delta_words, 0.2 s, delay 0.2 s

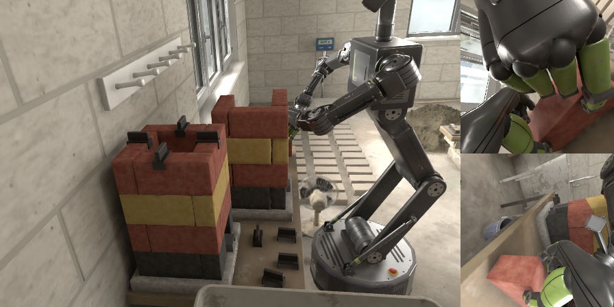R 235 723 1600, -60 80 1, -4 -2 -100, 31, tips 16 16 124, 17 79 126, 6 45 63, -10 43 56, -22 42 51. L 135 726 1603, -46 89 0, -1 0 -100, 36, tips 15 -9 124, 15 -76 125, 6 -43 74, -10 -40 66, -21 -39 59. Base. Camera 813, -3 44 90, 100 7 0

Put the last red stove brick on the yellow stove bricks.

R left 3 up 6 away 3 cw 1 close 15t503530492i501468492m500499501r500499500l500500500 L left 1 up 4 close 18t502465493i504531491m500500495r500500495l501498495 B500500500
